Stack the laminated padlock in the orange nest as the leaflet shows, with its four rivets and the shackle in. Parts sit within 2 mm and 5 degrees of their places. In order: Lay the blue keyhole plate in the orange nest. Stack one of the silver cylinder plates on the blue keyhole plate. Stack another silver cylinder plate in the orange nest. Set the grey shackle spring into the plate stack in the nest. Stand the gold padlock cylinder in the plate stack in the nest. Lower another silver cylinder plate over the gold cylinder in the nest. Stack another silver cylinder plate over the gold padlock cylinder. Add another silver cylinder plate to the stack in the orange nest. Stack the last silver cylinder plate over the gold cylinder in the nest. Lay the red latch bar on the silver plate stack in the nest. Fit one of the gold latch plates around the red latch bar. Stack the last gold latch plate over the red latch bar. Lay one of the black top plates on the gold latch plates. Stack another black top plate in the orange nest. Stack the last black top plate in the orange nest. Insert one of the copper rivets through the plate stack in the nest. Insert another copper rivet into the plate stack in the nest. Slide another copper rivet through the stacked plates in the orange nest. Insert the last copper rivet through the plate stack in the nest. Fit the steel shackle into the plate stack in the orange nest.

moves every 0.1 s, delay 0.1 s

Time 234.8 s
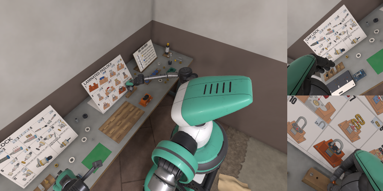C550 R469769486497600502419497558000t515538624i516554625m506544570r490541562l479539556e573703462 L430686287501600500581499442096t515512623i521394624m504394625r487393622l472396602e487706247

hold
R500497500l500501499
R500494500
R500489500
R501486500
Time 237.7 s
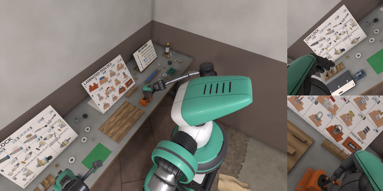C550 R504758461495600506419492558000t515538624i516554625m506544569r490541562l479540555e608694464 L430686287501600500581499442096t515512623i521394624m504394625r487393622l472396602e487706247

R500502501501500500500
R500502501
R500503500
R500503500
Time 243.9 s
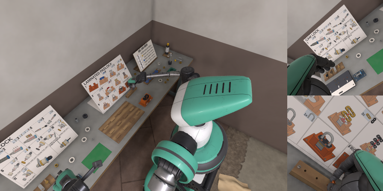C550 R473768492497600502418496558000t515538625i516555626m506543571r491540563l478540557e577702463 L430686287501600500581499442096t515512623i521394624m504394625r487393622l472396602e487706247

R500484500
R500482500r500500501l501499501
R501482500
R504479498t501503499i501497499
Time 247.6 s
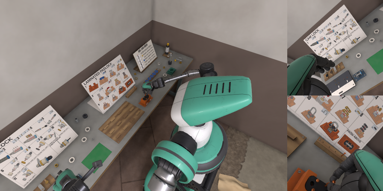C550 R503761470494600505419492558000t515539624i516553625m506544568r490541561l478540555e609695464 L430686287501600500581499442096t515512623i521394624m504394625r487393622l472396602e487706247

R500508499t501504499i501497498m500501498r500501498l500501498
R500507499t501503499i501498499m500500499r500501499l500500499
Rt500501500i500499500m500500501r500500501l500499501
Rt500499500i499500500
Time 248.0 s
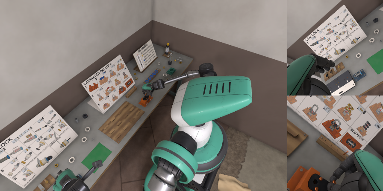C550 R503765470494600505419492557000t515539624i517554625m506544566r490542559l478541553e608696464 L430686287501600500581499442096t515512623i521394624m504394625r487393622l472396602e487706247

Rt500498500i499500500m500500501
Rt500498500i500501500
Rt500498500i500502500
Rt500496500i500504500
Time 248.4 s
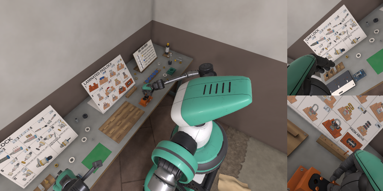C550 R503765470494600505419492557000t515536624i516555626m506544567r490541560l478540554e608696464 L430686287501600500581499442096t515512623i521394624m504394625r487393622l472396602e487706247

Rt500498500i499505500m500500501
Rt500498500m500500502r500500502l501500502
Rm500501503l501499503
R500499501t500498500i500503500m500501503
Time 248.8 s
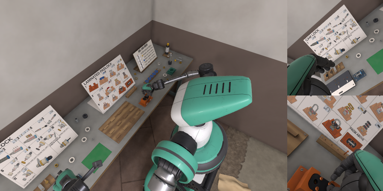C550 R503764470494600505419492557003t515534624i516560625m506544569r490541561l478540555e608696464 L430686287501600500581499442096t515512623i521394624m504394625r487393622l472396602e487706247

R498493502i500502500m500500502r500500502l500499502
R495486506m500500502r500500502l500500502
R488485513m500500502r500500502
R480488522499500499500m500500502r500500502
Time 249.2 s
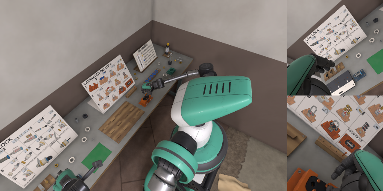C550 R501761472494600505419492558006t515532624i516561625m506545572r490541564l478539558e607695465 L430686287501600500581499442096t515512623i521394624m504394625r487393622l472396602e487706247

R473493530l501500501e474499504
R468495536499500499500m500499501
R467496538499500499500m500499501r500499501
R468499535499500499500
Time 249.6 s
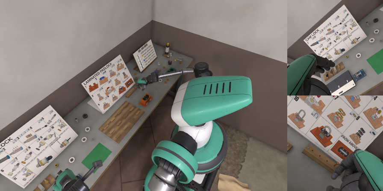C550 R489758485496600503418494558006t515532624i516562626m506544573r490541565l479539559e594696466 L430686287501600500581499442096t515512623i521394624m504394625r487393622l472396602e487706247

R474506529500500499500
R482513521500500499500
R490516512
R496515505
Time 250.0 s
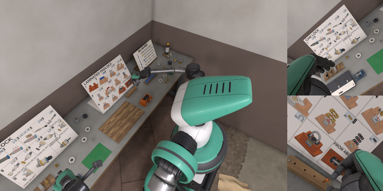C550 R480761496497600502418497557006t515532624i516562626m506544574r490540566l479539559e583698465 L430686288501600499581499442096t515512623i521394624m504394625r487393622l472396602e487706247

R500509501
hold
hold
R500500500
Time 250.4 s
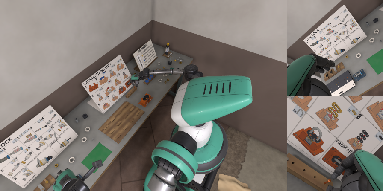C550 R479764497497600502418496558006t515532624i516562626m506544574r490540566l479539559e583699465 L430686287501600500581499442096t515512623i521394624m504394625r487393622l472396602e487706247

hold
R498502501
R496505502
R496508503
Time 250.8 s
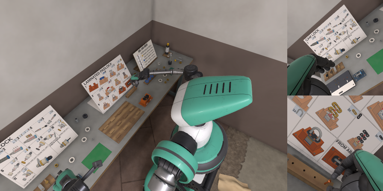C550 R478765497497600502418496558006t515532624i516562626m506544574r490540566l479539559e581700464 L430686287501600500581499442096t515512623i521394624m504394625r487393622l472396602e487706247

R497510503
R498509501
R500506500
R500503500
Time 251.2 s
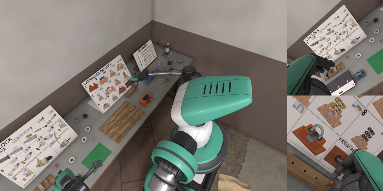C550 R477769498497600502418496558006t515532624i516562626m506544574r490540566l479539559e580701464 L430686288501600499581499442096t515512623i521394624m504394625r487393622l472396602e487706247

hold
hold
Rt500503500i500497500
Rt500505500i500495500
Ri500495500
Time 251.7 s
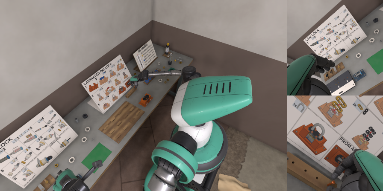C550 R477769498497600502418496558004t515533624i516560626m506544574r490540566l479539559e579702464 L430686287501600500581499442096t515512623i521394624m504394625r487393622l472396602e487706247

Rt500501500i500498500
Rt501503499i501496499m500500498r500500499l500500499
Rt500501500i500499500m500500501r500501500l500501500
Rt500502499i500497499m499500500
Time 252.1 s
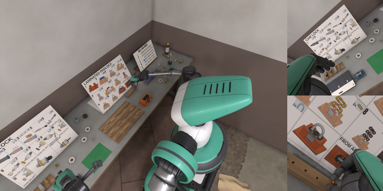C550 R477769498497600502418496558000t515537624i516556625m506544573r490540565l479539559e579702464 L430686287501600500581499442096t515512623i521394624m504394625r487393622l472396602e487706247

Rt500502499i500497499m500500499r500500498l500500499
Rm500500497r500500497l500500498
Rt500502500m500500497
Rm500500497r500501498l500500498
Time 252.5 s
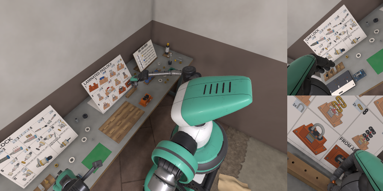C550 R477769498497600502418496558000t515538623i516554625m506544572r490540563l479539558e579702464 L430686287501600500581499442096t515512623i521394624m504394625r487393622l472396602e487706247

hold
R500496500
R500492500
R500487500t500503499e502492502
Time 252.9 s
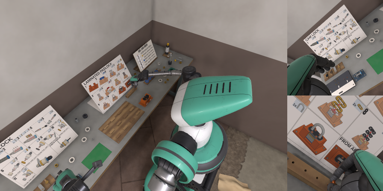C550 R477769498497600502418496558000t515538624i516554625m506544570r490541562l478539556e580701464 L430686287501600500581499442096t515512623i521394624m504394625r487393622l472396602e487706247

R500484500r500500499
R500481500
R501481499
R504478496
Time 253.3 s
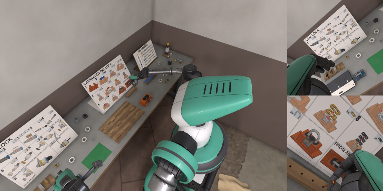C550 R477762498497600502418496558000t515538624i516554625m506544570r490541561l478539556e581698465 L430686287501600500581499442096t515512623i521394624m504394625r487393622l472396602e487706247

R510478490
R519483480
R528490471
R534496465
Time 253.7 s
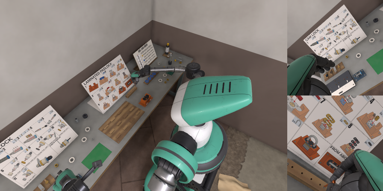C550 R483754492497600503418496558000t515538624i516554625m506544570r490541561l478539556e591695466 L430686288501600500581499442096t515512623i521394624m504394625r487393622l472396602e487706247

R536499462e536491500
R535501462
R534501464
R530502468
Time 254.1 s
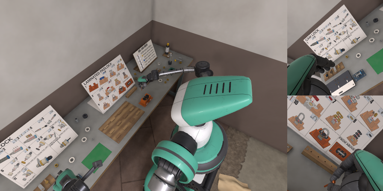C550 R498754476497600503418496558000t515538624i516554625m506544570r490541561l478539556e606692465 L430686287501600500581499442096t515512623i521394624m504394625r487393622l472396602e487706247

R525504474
R516508483499500500500
R508511491
R503508496
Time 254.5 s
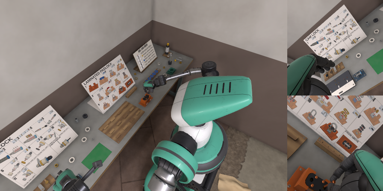C550 R507756467497600502419496558000t515538624i516554625m506544570r490541561l478539556e612692464 L430686287501600500581499442096t515512623i521394624m504394625r487393622l472396602e487706247

hold
hold
hold
R501501500501500501500
R501502500502500502500
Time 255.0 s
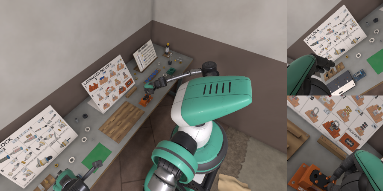C550 R507757466497600502418496558000t515538624i516554625m506544570r490541561l478539556e612692464 L430686287501600500581499442096t515512623i521394624m504394625r487393622l472396602e487706247

R501502499503500502500
R501502499503500502500
R501502501
R500502502500501501500
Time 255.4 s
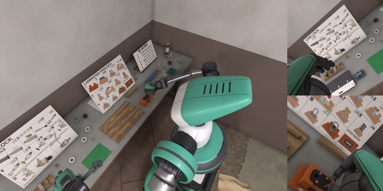C550 R507758466494600506419492557000t515538624i516554625m506544570r490541561l478539556e613692463 L430686287501600500581499442096t515512623i521394624m504394625r487393622l472396602e487706247

R500502501
R500502500
R500502500
R500503500
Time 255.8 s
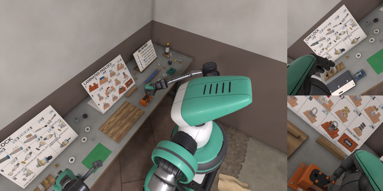C550 R507759466493600506419491558000t515538624i516554625m506544570r490541561l478539556e613693463 L430686287501600500581499442096t515512623i521394624m504394625r487393622l472396602e487706247

R500502500
hold
hold
R500502500
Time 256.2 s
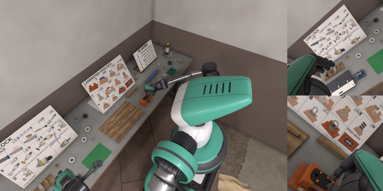C550 R507760466493600506419491558000t515538624i516554625m506544570r490541561l478539556e613693463 L430686287501600500581499442096t515512623i521394624m504394625r487393622l472396602e487706247

R500505500
R500507500
R500508500
R500508500
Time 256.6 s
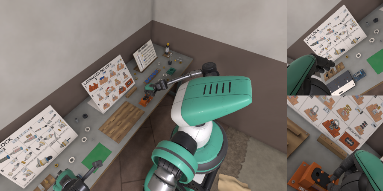C550 R507762467493600506419491558000t515538624i516554625m506544570r490541561l478539556e612694463 L430686287501600500581499442096t515512623i521394624m504394625r487393622l472396602e487706247

R500507500t501502500i500499500
Rt500501500
R500501500t500499500i500501500
Rt500498500
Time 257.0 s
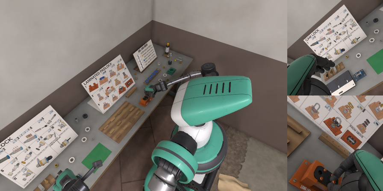C550 R507765467493600506419491558000t515538624i516555625m506544570r490541561l478539556e612694463 L430686287501600500581499442096t515512623i521394624m504394625r487393622l472396602e487706247

Rt500498500i500502500
Rt500497500i500503500
hold
Rt500498500i499503500m500500502r500500502l500500501
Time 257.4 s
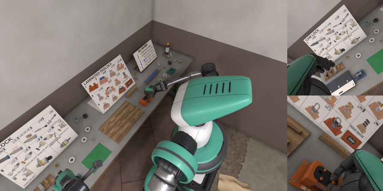C550 R507765466493600506419491558000t515535624i516557625m506544570r490541561l478539556e612694463 L430686287501600500581499442096t515512623i521394624m504394625r487393622l472396602e487706247

Ri499503500r500499503l500500502
Rt500499500m500499503
R500499500t500499500m500500502r500500502l501500502
R500494500m500500502r500500502
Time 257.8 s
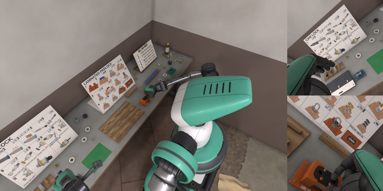C550 R507765466493600506419491558003t515534624i516560625m506543572r490540564l478539558e612694463 L430686287501600500581499442096t515512623i521394624m504394625r487393622l472396602e487706247

R500488500
R500483500m500500501l500500501
R500483499
R501489499
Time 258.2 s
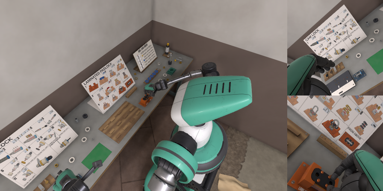C550 R507759467493600506419491558004t515533624i516560625m506544574r490540566l479539559e613693463 L430686287501600500581499442096t515512623i521394624m504394625r487393622l472396602e487706247

hold
R500499501
hold
R500498500
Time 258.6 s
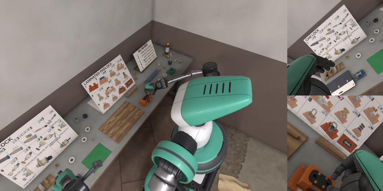C550 R507758466493600506419491558004t515533624i516560625m506543574r490540566l479539560e613692463 L430686287501600500581499442096t515512623i521394624m504394625r487393622l472396602e487706247

R500492500
R500487500
R500490500
R500496499
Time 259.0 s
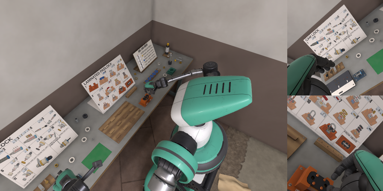C550 R507754467493600506419491558004t515533624i516560625m506543574r490540566l479539560e614691463 L430686287501600500581499442096t515512623i521394624m504394625r487393622l472396602e487706247

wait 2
Ri500501500
Rt500495502i499507502
Rt500481503i499522503
Rt500468501i499532501
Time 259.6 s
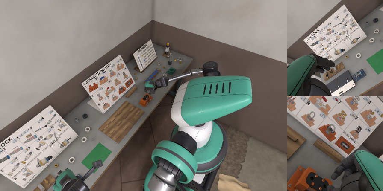C550 R507754466493600506419491558009t515530625i515564626m506544574r490540566l479539560e614691463 L430686287501600500581499442096t515512623i521394624m504394625r487393622l472396602e487706247

Rt501464498i500534497
Rt501471496i501525496
Rt500483497
hold
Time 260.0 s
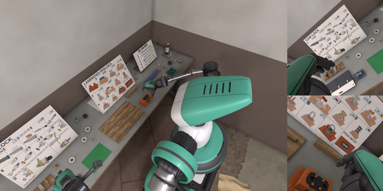C550 R507754466493600506419491558067t516492624i515603624m506544574r490540566l479539560e614691463 L430686287501600500581499442096t515512623i521394624m504394625r487393622l472396602e487706247

hold
hold
B502494500
B504483500
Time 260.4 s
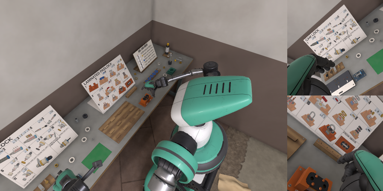C550 R507754467493600506419491558072t515488623i515605624m506544574r490540566l479539560e614691464 L430686288501600500581499442096t515512623i521394624m504394625r487393622l472396602e487706247

B507470500
B510458501
B513449501
B514442501
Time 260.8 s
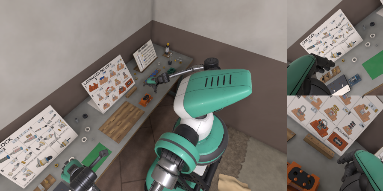C550 R513754482493600506419491558072t515488623i515605624m506544574r490540566l479539560e620692479 L436686303501600500581499442096t515512623i521394624m504394625r487393622l472396602e493706263

B515438500
B515436500
B515438501
B514441501
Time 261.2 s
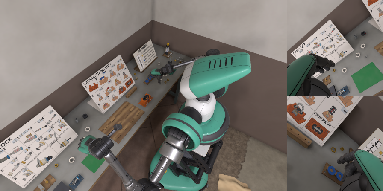C550 R523754508493600506419491558072t515488623i515605624m506544574r490540566l479539560e630691505 L447686329501600499582499442096t515512623i521394624m504394625r487393622l472396602e504706288

B513447501
B511455500
B509466500
B506478500
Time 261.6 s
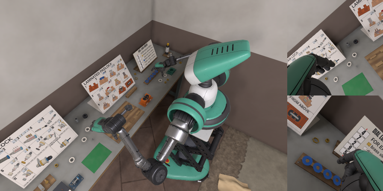C550 R531754527493600505419491558072t515488623i515605624m506544574r490540566l479539560e637691524 L454686348501600499582499442096t515512623i521394624m504394625r487393622l472396602e511706307

B502490500
hold
hold
hold
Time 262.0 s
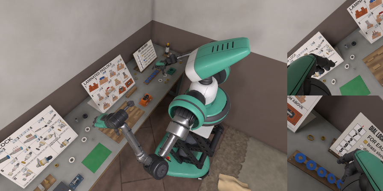C550 R532754528493600506419491558072t515488623i515605624m506544574r490540566l479539560e638691526 L455686349501600500582499442096t515512623i521394624m504394625r487393622l472396602e512706309

hold
hold
hold
R500491499t500507502i499493502
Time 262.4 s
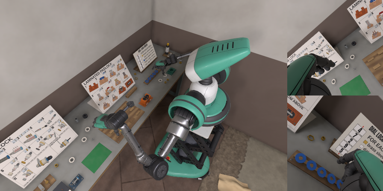C550 R532754529493600506419491558072t515488623i515605624m506544574r490540566l479539560e638691526 L455686350501600499582499442096t515512623i521394624m504394625r487393622l472396602e512706309

R500481500t500513502i499488502
R503470503t500515501i500485499
R507465507t500512498i500489496
R516465516499500499500t500509492i500490489
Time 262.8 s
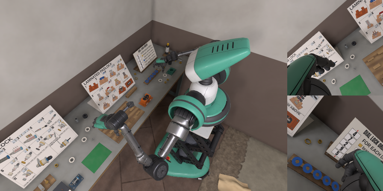C550 R533743530493600506419491558048t515503624i515589624m506544574r490540566l479539560e641689525 L455686350501600500582499442096t515512623i521394624m504394625r487393622l472396602e512706309

R525469526t500510486i501489484
R533480534499500499500t501510485i502489487
R537491538t501509489i502490493
R539498540499500499500t501512494i501490498
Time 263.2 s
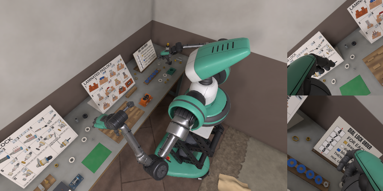C550 R546734543494600505419493558029t516516609i517575608m506544574r490540566l479539560e654683520 L455686350501600500582499442096t515512623i521394624m504394625r487393622l472396602e512706309

R539500540499500499500
R539501540499500499500t501511499i500495500
R538500539499500499500t500503500i500499500
R538500539t500497500i501497499m500500499r500500499l500500499e512499490
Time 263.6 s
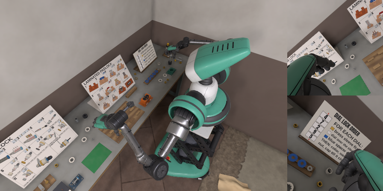C550 R562734560495600503419494558013t517527606i517568608m506544574r490540566l479539560e663680513 L455686350501600500582499442096t515512623i521394624m504394625r487393622l472396602e512706309

R539500539499500498500t500496500i500498500m500500501r499500500l501500500
R539500540t500502500i500497500m500500501l501500500
R538501539t501504500m500500501r500500501
R538500539500500499500t501504500i500499500
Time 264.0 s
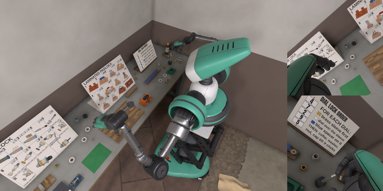C550 R578734576497600502419496558013t517527607i517565608m506543575r490540566l479539560e666679510 L455686350501600500582499442096t515512623i521394624m504394625r487393622l472396602e512706309

R539500539t500501499i500498499m500500499
R539500539499500499500t500503498i501495498m500500497r500500498l500500498
R538502539499500498500t500499500i500499500m499500500r499500500l499500500
R536509538t500502500i500498500m499500500r500500499l500500499
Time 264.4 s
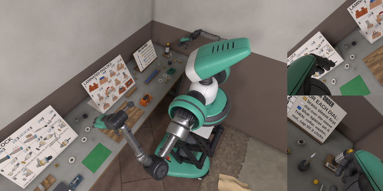C550 R595734593498600501419498558009t517529605i518562607m506543573r490540565l479539559e664680512 L455686350501600500582499442096t515512623i521394624m504394625r487393622l472396602e512706309

R533519535500499499500t500500501i499503501m500500502r500500501l500500501
R525533526499499499500
R516545516
R508551507
